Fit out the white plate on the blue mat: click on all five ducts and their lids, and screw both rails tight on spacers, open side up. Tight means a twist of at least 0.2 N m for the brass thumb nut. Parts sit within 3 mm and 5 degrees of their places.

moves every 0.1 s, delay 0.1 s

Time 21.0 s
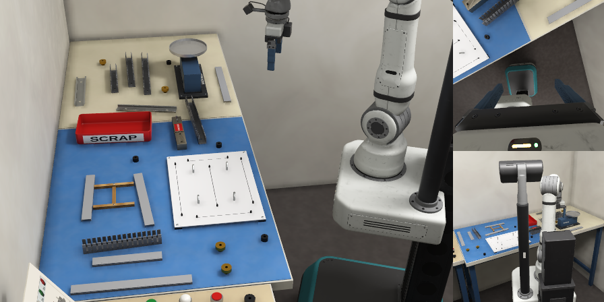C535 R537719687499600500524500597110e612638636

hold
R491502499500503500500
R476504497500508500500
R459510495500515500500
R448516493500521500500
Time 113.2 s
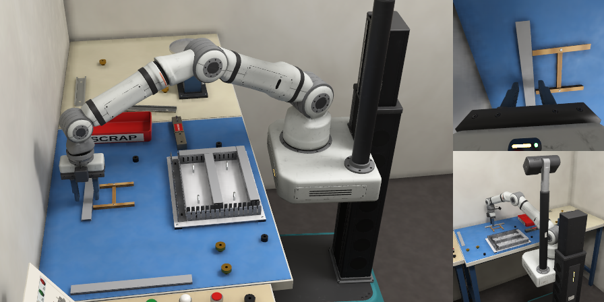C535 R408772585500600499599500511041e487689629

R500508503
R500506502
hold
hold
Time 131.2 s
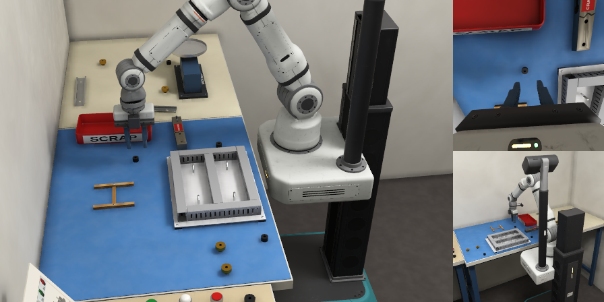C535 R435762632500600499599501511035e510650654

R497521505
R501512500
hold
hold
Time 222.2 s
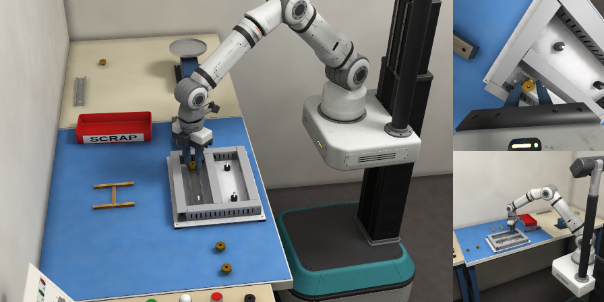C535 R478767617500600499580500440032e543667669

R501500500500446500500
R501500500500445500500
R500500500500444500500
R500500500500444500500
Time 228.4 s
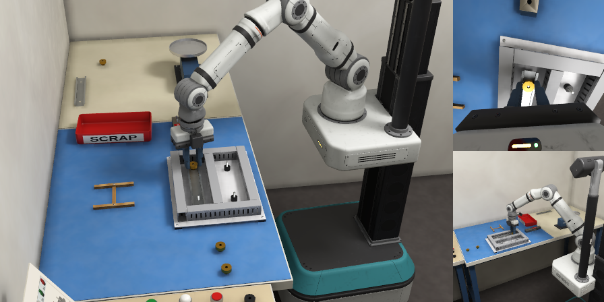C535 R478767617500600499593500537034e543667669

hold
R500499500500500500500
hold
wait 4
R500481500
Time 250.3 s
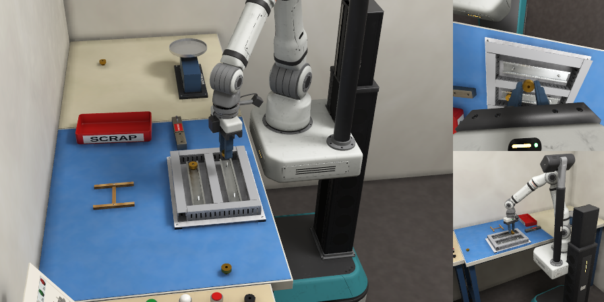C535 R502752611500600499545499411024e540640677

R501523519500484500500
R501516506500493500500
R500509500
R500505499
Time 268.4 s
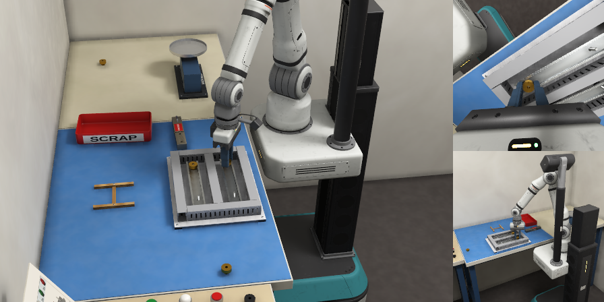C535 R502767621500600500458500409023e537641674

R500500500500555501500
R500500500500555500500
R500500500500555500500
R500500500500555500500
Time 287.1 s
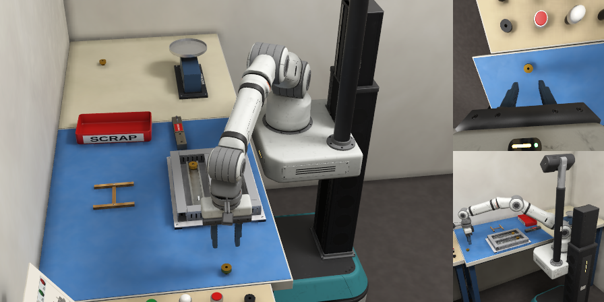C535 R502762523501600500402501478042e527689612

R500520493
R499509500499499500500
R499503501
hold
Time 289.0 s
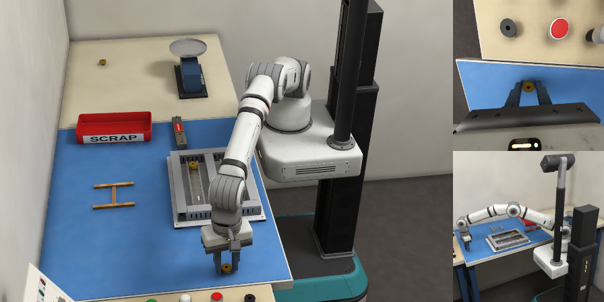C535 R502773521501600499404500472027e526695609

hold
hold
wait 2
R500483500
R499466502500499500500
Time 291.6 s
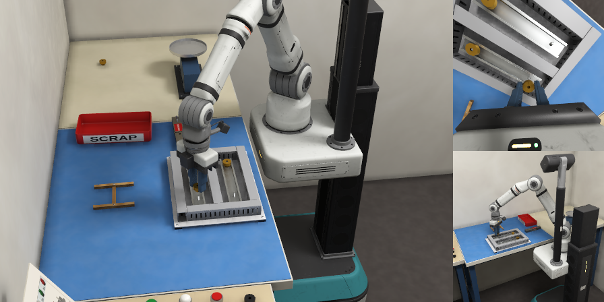C535 R483761583500600499570500428024e524653651

hold
R500501499
hold
R500500500
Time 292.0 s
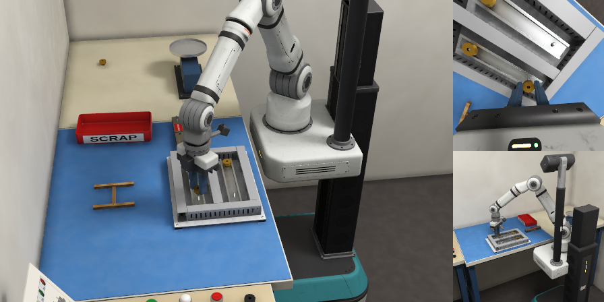C535 R483762583500600499570500428024e523654650

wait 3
R500501500
R500502500
R500504500
R500505500
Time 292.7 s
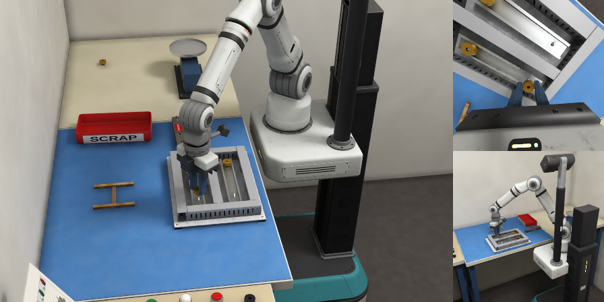C535 R483763583500600499570500428024e523654650

R500505500
R500505500
R500505500
R500505500
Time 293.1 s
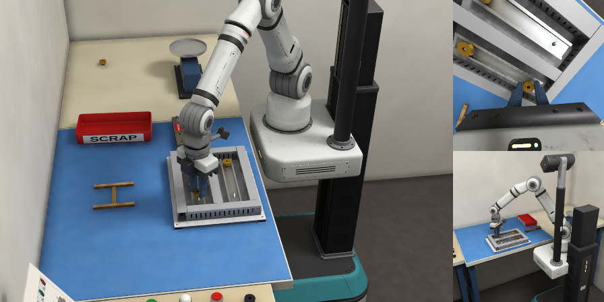C535 R483765583500600499570499428024e523654649

R500504500
hold
hold
R500500500500522500500
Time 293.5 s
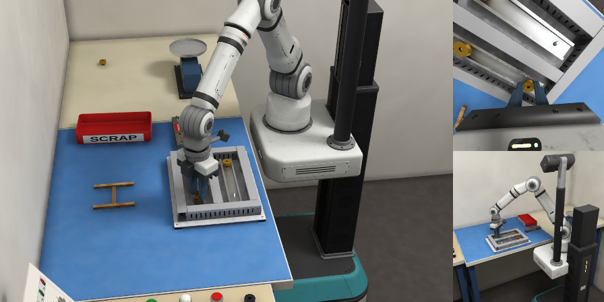C535 R483767583500600499570499428023e522655648

R500500500500545500500
R500500500500554500500
R500500500500554501500
R500500500500554501500
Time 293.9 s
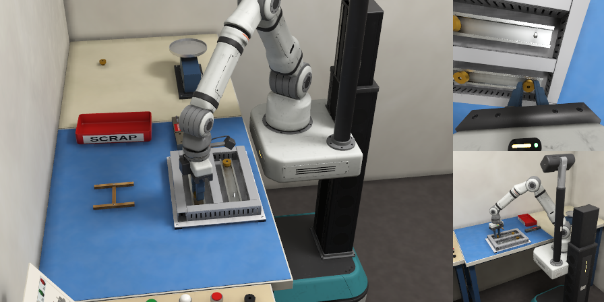C535 R483767583500600499515499401023e522655648

R500500500500554500500
R500500500500554500500
R500500500500554500500
R500500500500554500500
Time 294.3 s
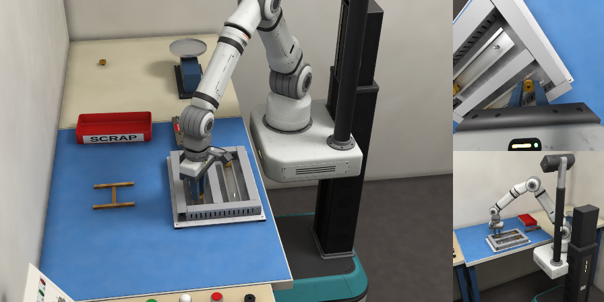C535 R483767583500600500448499415023e522655648

R500500500500554500500
R500500500500554500500
R500500500500554501500
R500500500500554501500
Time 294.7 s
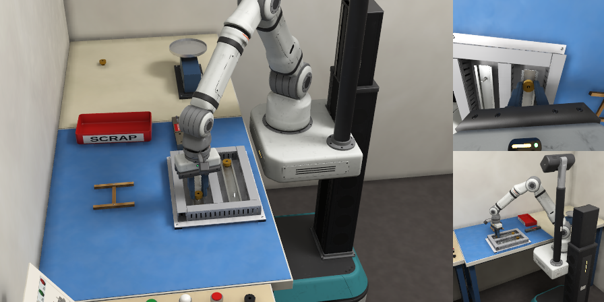C535 R483767583500600500403500478023e522655648

R500500500500554501500
R500500500500555501500
R499500500500554501500
R499500500500554501500
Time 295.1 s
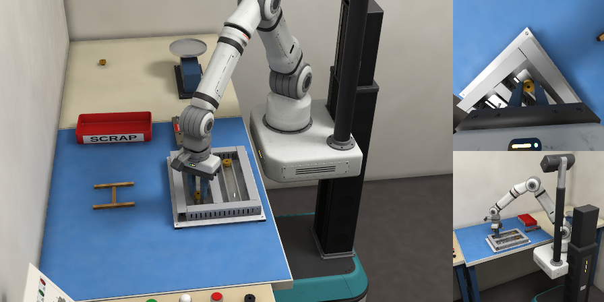C535 R483767583500600500416500555023e522655648

R499500500500554501500
R499500500500554501500
R499500500500554501500
R499500500500554501500
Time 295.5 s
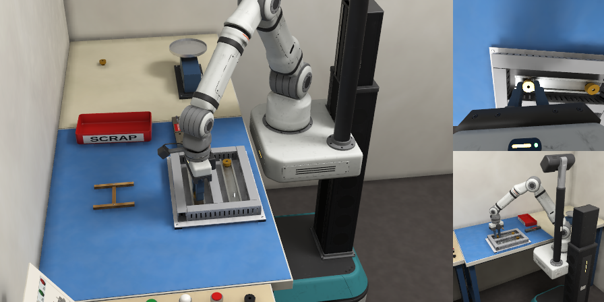C535 R483767583500600500491500600023e522655648

R500500500500554501500
R500500500500555501500
R500500500499555501500
R500500501499554501500
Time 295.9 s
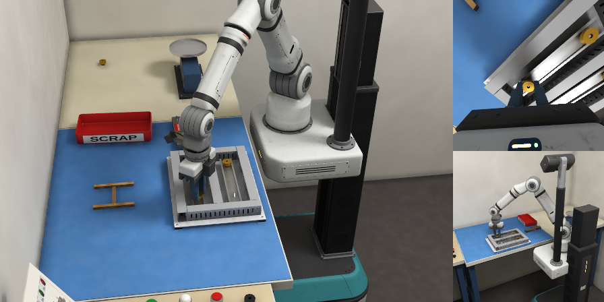C535 R483767583500600500566500575023e522655648

R500500501499554501500
R500500501500554501500
R500500501500552500500
R500500501500544500500
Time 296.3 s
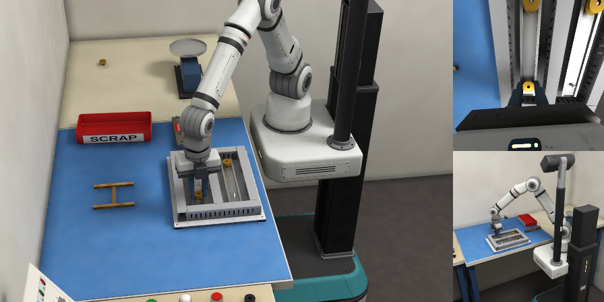C535 R483767583500600499600500506023e522655648

R500500501500533500510
R500500501500518500500
R500500500
hold
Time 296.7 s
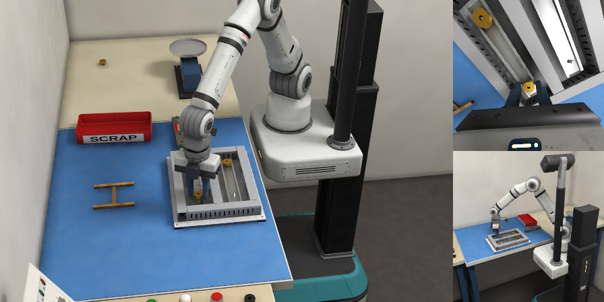C535 R483767583500600499594500467033e522655648

R500500500500496500500
R500500500500477500500
R500499500500457500500
R500499500500447500500
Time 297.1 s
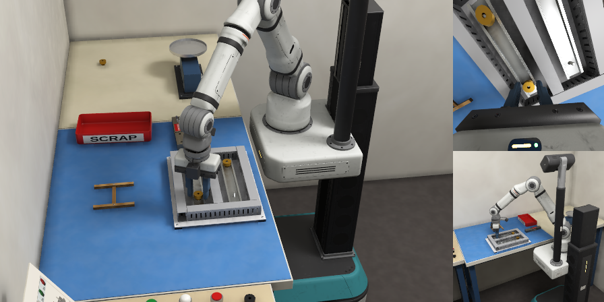C535 R483767583500600499598500480033e522655648

R500500500500445500500
R500500500500445500500
R500500500500445500500
R500500500500445500500
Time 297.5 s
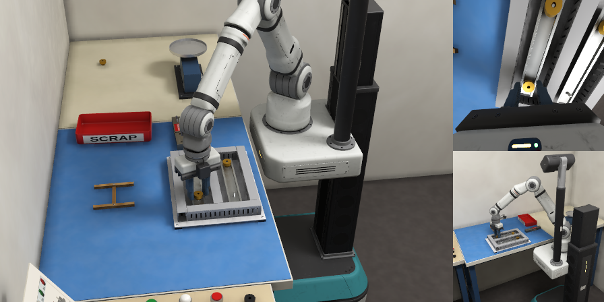C535 R483767583500600499583501556033e522655648

R500500500501445500500
R500500500501445500500
R500500500500445500500
R500499500500446499500
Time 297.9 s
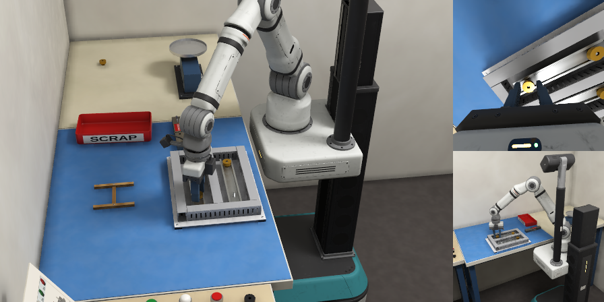C535 R483767583499600500516501599033e522655648

R500499500500446499500
R500500500500445500500
R500500500500445500500
R500500500500445500500
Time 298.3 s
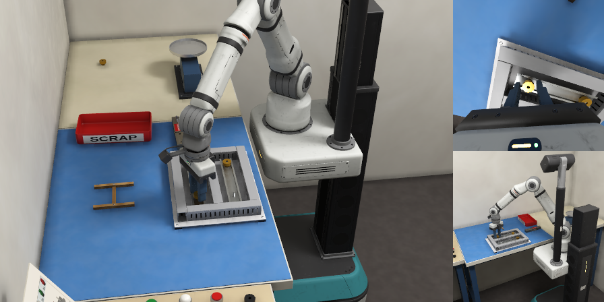C535 R483767583500600499440501580033e522655648

R500500500500445500500
R500500500500445500500
R501499500500445500500
R500500500500445500500
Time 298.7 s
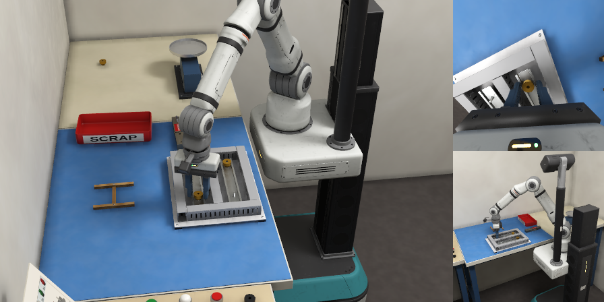C535 R483767583500600499401500511033e522655648

R500500500500445500500
R500500500500445500500
R500499500500445501500
R500499500500445501500
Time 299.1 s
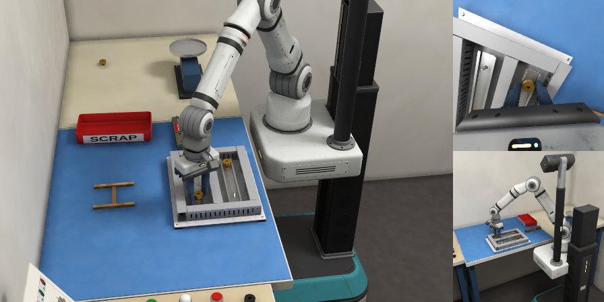C535 R483767583500600499424500435033e522655648

R500500500500445500500
R500500500501445500500
R500500500501447500500
R501500500500456500500
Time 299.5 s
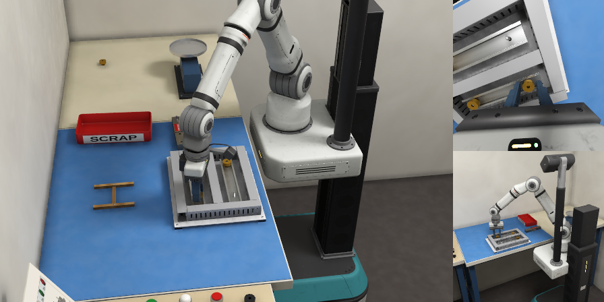C535 R483767583500600499495499400033e522655648

R500500500500468500500
R500499501500483500500
hold
R500500500
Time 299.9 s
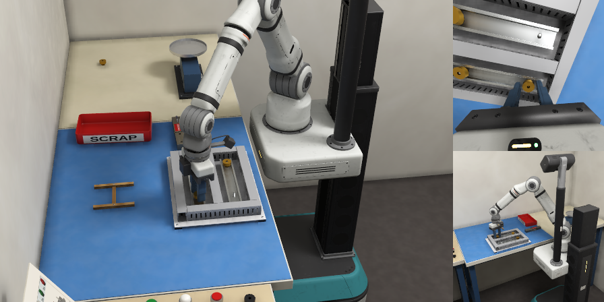C535 R483767583500600500543500410033e522655648

R500500500500500500467
hold
R500500500
hold
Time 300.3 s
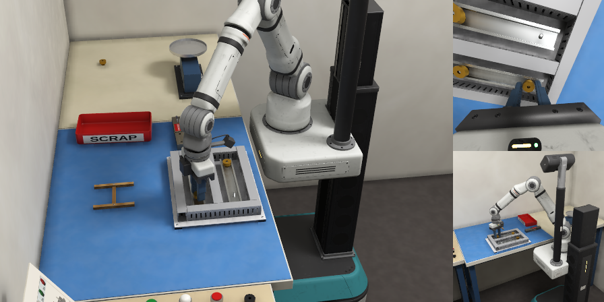C535 R483767583499600500543500410024e522655648

hold
hold
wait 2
R500500500500523500500
R500500500500545500500
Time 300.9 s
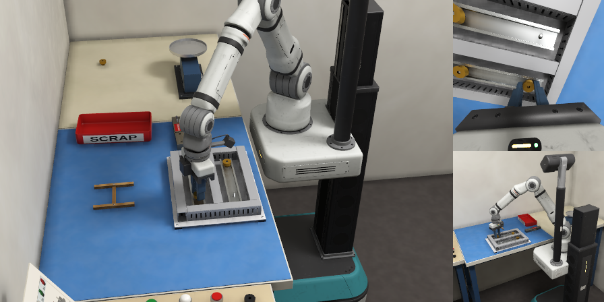C535 R483767583500600500540500408023e522655648

R500500500500554500500
R500500500499555500500
R500500500499555500500
R500500500500555500500
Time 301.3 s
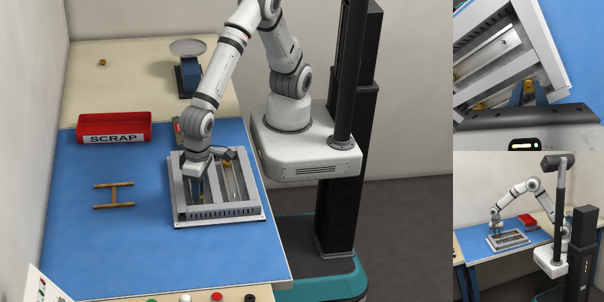C535 R483767583500600499462499407023e522655648

R500500500500555500500
R500500500500552500500
R500500500500540500500
R500500500500527500500
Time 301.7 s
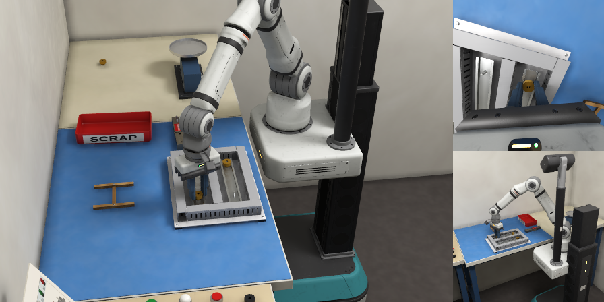C535 R483767583500600499406500465023e522655648

R500500500500520500500
R500500500500518500500
R500500500500518500500
R500500500500520500500
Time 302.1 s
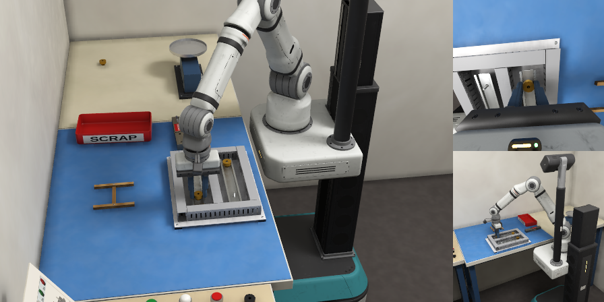C535 R483767583500600499401500489023e522655648

R500500500500533501500
R500500500500547501500
R500500500500553500500
R500500500500554500500
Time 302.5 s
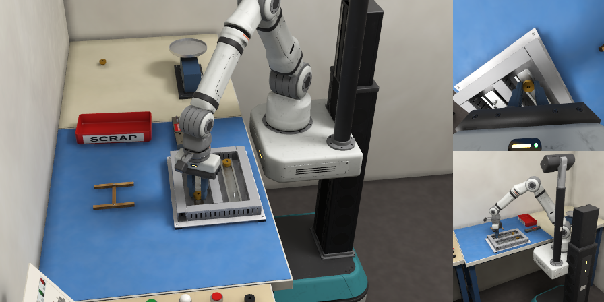C535 R483767583500600499410500543023e522655648

R500500500500555501500
R500500500500555501500
R500500500500555500500
R500500500500555500500
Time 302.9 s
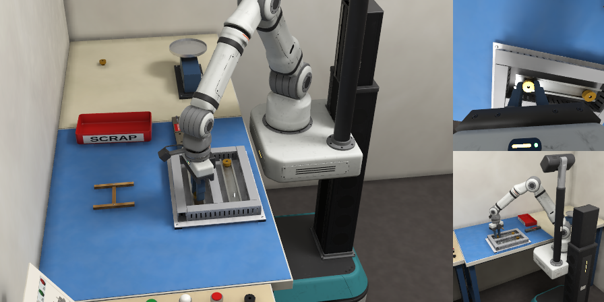C535 R483767583500600499469500595023e522655648

R500500500500555501500
R500500500500555500500
R500500500500555500500
R500500500500555501500
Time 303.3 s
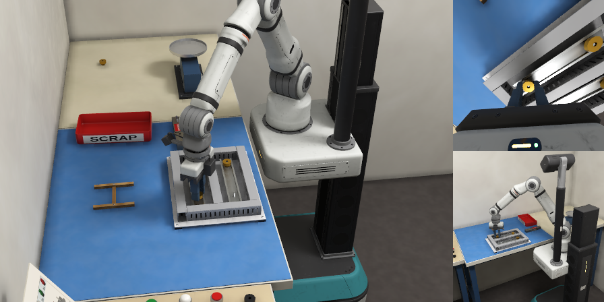C535 R483767583500600500548500588023e522655648

R500500500500555501500
R500500500500555500500
R500500500499555500500
R500500500500553501500
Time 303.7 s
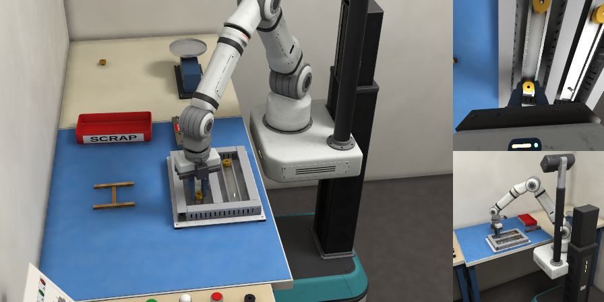C535 R483767583500600500597500526023e522655648

R500500500500544501500
R500500500500532500510
R500500500500518500500
hold
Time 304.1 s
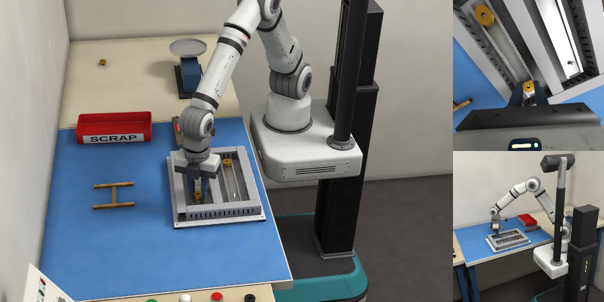C535 R483767583500600500595500469023e522655648

hold
R500500500500496500500
R500500500500477500500
R500500500500457500500
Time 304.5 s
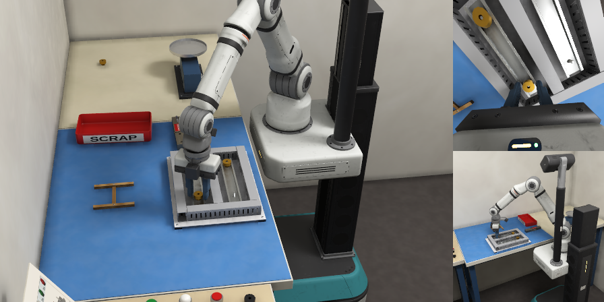C535 R483767583500600500596500472033e522655648

R500499500500447500500
R500499500500445500500
R500500500500445500500
R500500500500445500500
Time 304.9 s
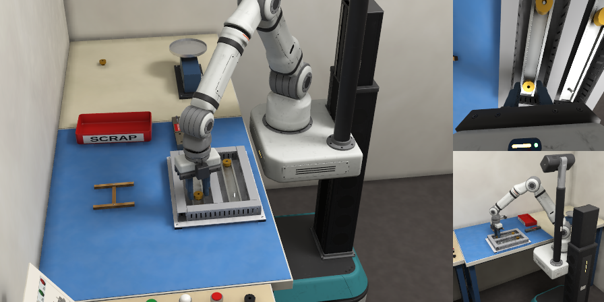C535 R483767583500600500588501547033e522655648

R500500500500445500500
R500500500500445499500
R500500500500445499500
R500500500500446500500
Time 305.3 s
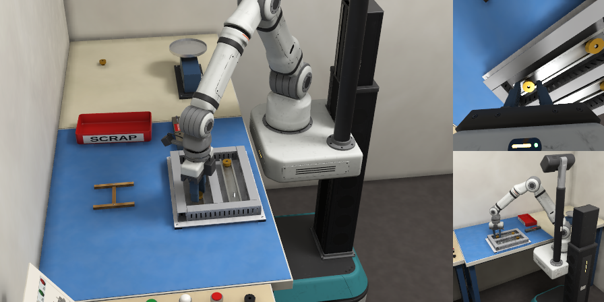C535 R483767583500600499526501596033e522655648

R500499501500446500500
R500499501500445500500
R500500500500445500500
R500500500500445500500
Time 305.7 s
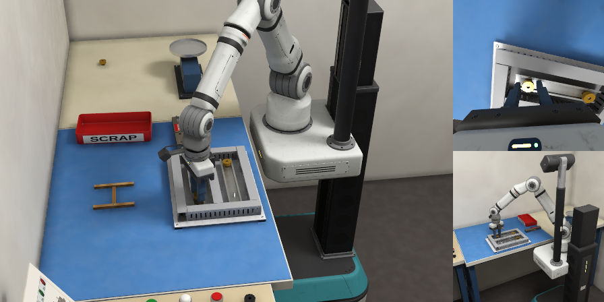C535 R483767583500600499448501586033e522655648

R500500500501445500500
R500500500501445500500
R501500500500445500500
R500500500500445500500
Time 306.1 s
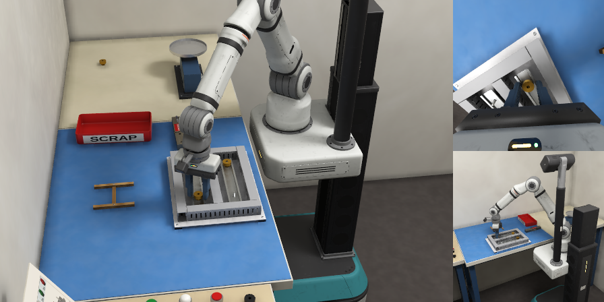C535 R483767583500600500402500521033e522655648

R500499500500445500500
R500500500500445500500
R500500500500445500500
R500500500500445500500
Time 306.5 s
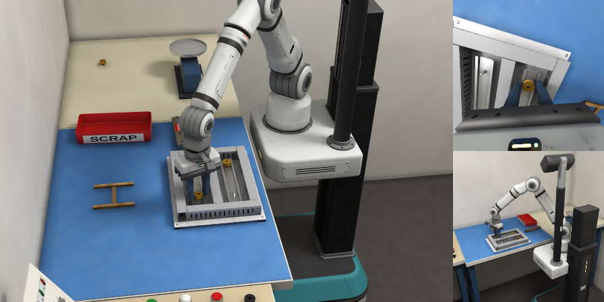C535 R483767583500600499424499435033e522655648

R500500500500445500500
R500499500500445500500
R500499500500445500500
R500500500500447500500
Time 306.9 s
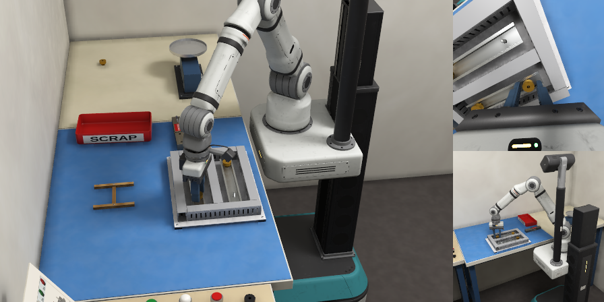C535 R483767583500600499485499401033e522655648

R500500500500457500500
R500500500500468500500
R500500500500482500500
hold
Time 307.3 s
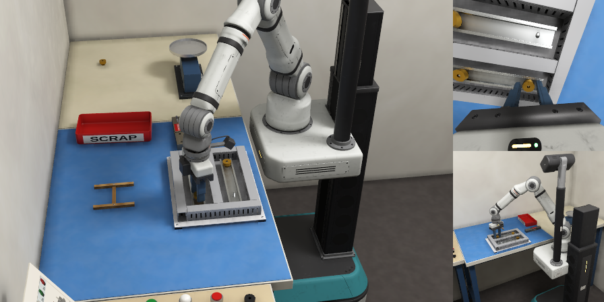C535 R483767583500600499543499410033e522655648

hold
R500499500500500500467
hold
hold
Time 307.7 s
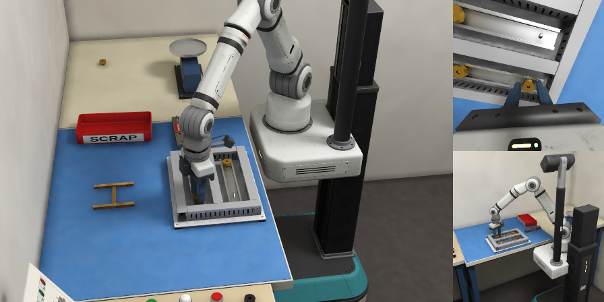C535 R483767583500600499543499410030e522655648

hold
hold
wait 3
R500500500500523500500
R501500500500546500500
